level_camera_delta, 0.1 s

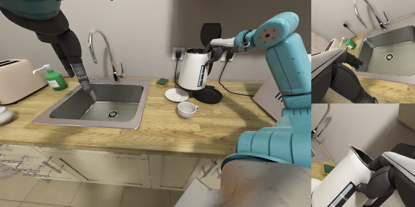R 233 156 497, -21 91 37, -34 -42 84, 0, tips 13 41 123, 21 55 123, 2 54 125. L -181 108 232, 0 100 0, 66 0 -75, 96, tips 15 12 123, 21 -106 124, 4 -106 125. Camera 384, 0 63 78, 100 0 0

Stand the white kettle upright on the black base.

R544503498503507500500t504537477i500490496m503483489 L500500498500500500500
